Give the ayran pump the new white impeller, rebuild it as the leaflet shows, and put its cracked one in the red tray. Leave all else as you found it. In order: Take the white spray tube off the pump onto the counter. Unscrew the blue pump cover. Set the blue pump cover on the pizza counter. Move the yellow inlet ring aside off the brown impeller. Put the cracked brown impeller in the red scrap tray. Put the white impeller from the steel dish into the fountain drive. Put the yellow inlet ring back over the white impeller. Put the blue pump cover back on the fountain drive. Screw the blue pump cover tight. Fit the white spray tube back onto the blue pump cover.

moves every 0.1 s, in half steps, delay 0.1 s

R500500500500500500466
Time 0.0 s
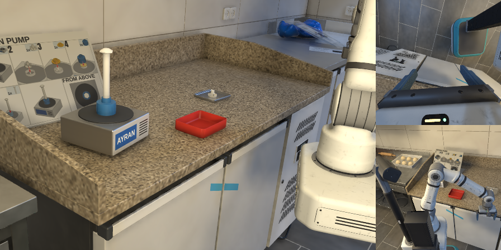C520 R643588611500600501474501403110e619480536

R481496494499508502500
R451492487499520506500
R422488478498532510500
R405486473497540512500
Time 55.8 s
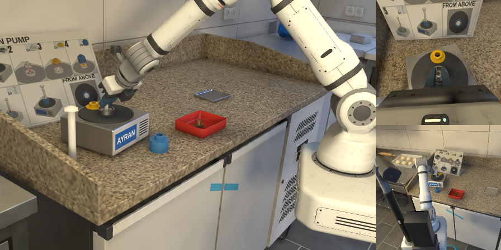C520 R441603552448574544565500576013e542501516

R500504500498500499517
hold
hold
hold
hold
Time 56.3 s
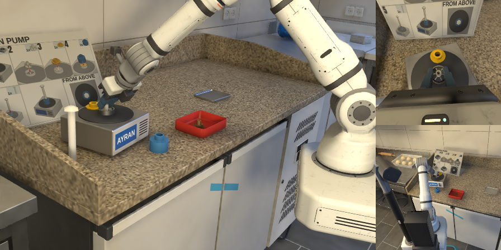C520 R441603552449574544565500576030e542501516

hold
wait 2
R499480502
R498462504500500500514
R492460507
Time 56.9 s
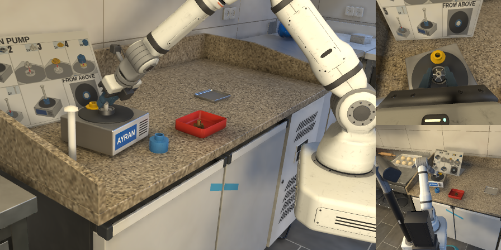C520 R440599553449574543565500576030e544500516

R485472513
R471486526499500497500
R459492537
R458500534498500499500
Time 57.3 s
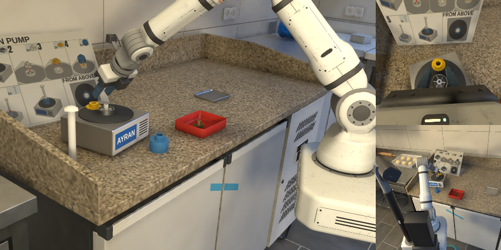C520 R436595557449575543565500576040e543500517

R469510526498500499500
R481524518
R489538510
R494542504
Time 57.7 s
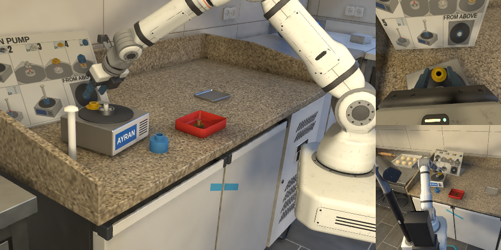C520 R430600562450576542565500576044e537507521

R497534501
R502518501
hold
R501498498
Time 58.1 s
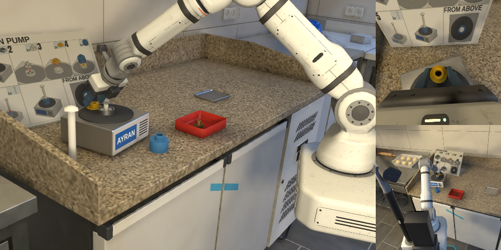C520 R430605562450575543565500576044e535509522

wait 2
R500500500
R500500500500500500460
R500500500500500500460
R500500500500500500460
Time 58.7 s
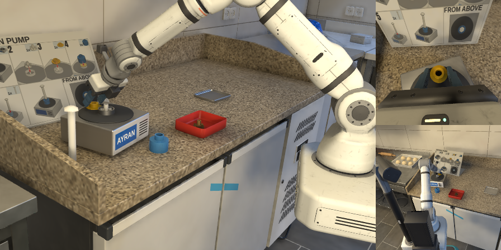C520 R430605562450575543565500576037e535509522

R500500500500500500463
hold
hold
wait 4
R500476500
